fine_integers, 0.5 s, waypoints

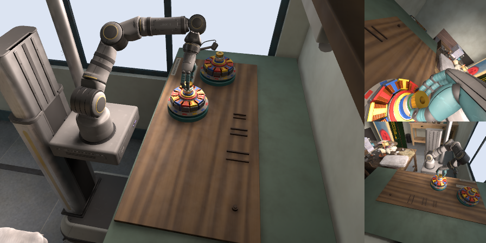R 411 147 143, 0 -1 -100, -22 -97 1, 32, tips 13 16 104, 20 60 105, 6 61 105. Base. Camera 545 -699 765, -13 71 -69, 98 18 0
41123,14654,14292,31073,-3533,-5,3212,1322,1600,10441,2038,6039,10538,604,6104,10545,0,0,0

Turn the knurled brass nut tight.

41181,14663,14515,29894,9426,34,3632,1366,1457,10443,2035,6346,10540,598,6328,10545,5,-11,0
